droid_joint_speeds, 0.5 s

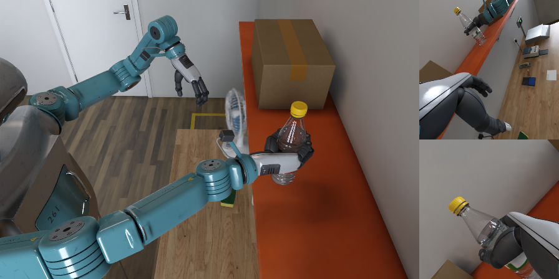R joints 112 7 -116 57 10 -19 -155, 709 40 836, 47 88 5, 88 -47 -4, 18, tips 15 28 122, 21 62 123, 4 60 122. L joints 72 58 -26 98 87 -102 -2, 440 340 716, 0 0 -100, -81 58 0, 68, tips 15 -5 125, 24 -89 125, 7 -89 125. Torso joints 739. Camera 532 -504 1324, -3 73 -68, 100 3 -1

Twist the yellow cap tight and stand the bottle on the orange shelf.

[-0.06, 0.02, 0.05, 0.04, -0.10, -0.04, 0.02, 0.97, 0.000, 0.000, 0.000, 0.000, 0.000, 0.000, 0.000, 0.000, 0.000, 0.00, 0.00, 0.00, 0.00, 0.00, 0.00, 0.00, 0.29, 0.000, 0.000, 0.000, 0.000, 0.000, 0.000, 0.000, 0.000, 0.000, 0.000]
